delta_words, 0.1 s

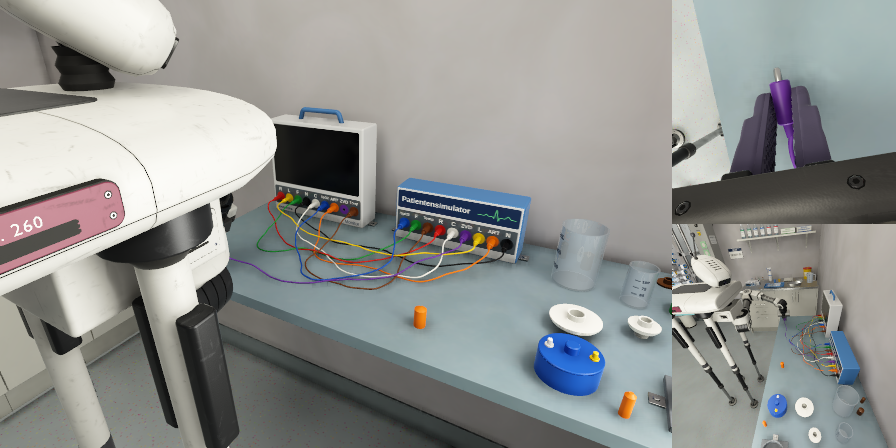R -332 489 941, -36 91 21, 50 0 86, 13. Base. Camera 535, -1 42 91, 100 2 0

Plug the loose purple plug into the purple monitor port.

R right 29 up 26 away 17 cw 9 close 13 B500500500
